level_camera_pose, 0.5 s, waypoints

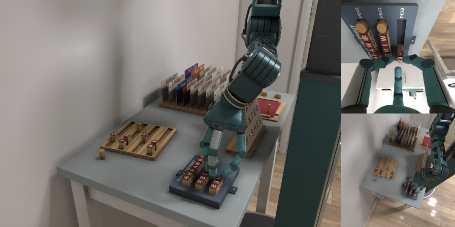R 100 408 569, -19 90 -38, 55 -22 -81, 25, tips 0 -22 152, 18 10 152, -17 10 152. Base. Camera 472, -1 43 90, 100 1 0
R525602392481590462555478419025t500500500i500500500m500500500 B500500500

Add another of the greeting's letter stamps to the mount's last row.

R490601427484591462561479424024t500501501m499500501
